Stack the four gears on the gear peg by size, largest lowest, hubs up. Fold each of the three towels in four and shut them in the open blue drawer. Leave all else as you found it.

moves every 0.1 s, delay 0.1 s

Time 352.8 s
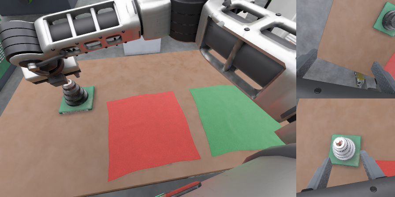C552 R435576330475583550591502542058e519523319 L384546295500600500594500533110e383490223 E481552

R551510493491527498500
R552510493490528498497e524511509
R551510492490528499500e526511509
R551510491490528499500e530510508
R551510491491528500500
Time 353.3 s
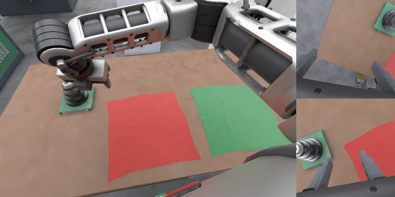C552 R461581327500591541600503494055e531526323 L384546295500600500594500533110e383490223 E481552

R550510491491527502500
R549509491491527504500
R549510491492528505500
R548509491493528505500
R548509491492528506500
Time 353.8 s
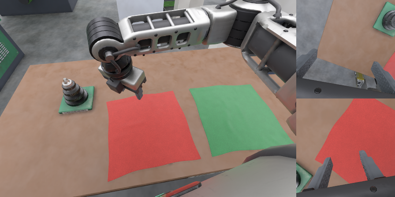C552 R488586322511597523584504445055e553532326 L384546295500600500594500533110e383490223 E481552

R547510491492527506500
R546513492493526506500
R544519492494525506500
R543526493495523505500
R537529494496519504500
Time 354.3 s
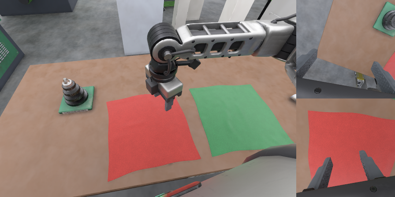C552 R513593318506600505547502412055e582537319 L384546295500600500594500533110e383490223 E481552

R530529495497515504500
R521524496499510503500
R514516498500506502500
R507508499500503501500
hold
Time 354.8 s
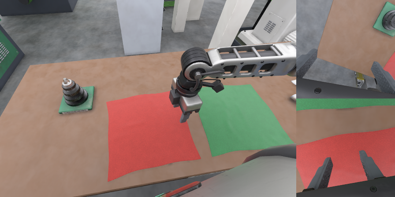C552 R528606316500600500524500403055e599541308 L384546295500600500594500533110e382490223 E481552

hold
hold
hold
L499500500501500501500
L497501500502500502500
L496501500503501503500
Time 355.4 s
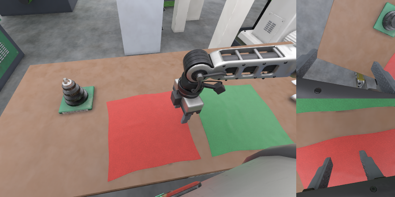C552 R528606316500600500523500403055e599541307 L384546295499600501594501533110e382490223 E481552

L495501500505502504500
L493501500507502505500
L493501501509502506500
L493500502510503507500e497504483
L494500503512505508500e497505481
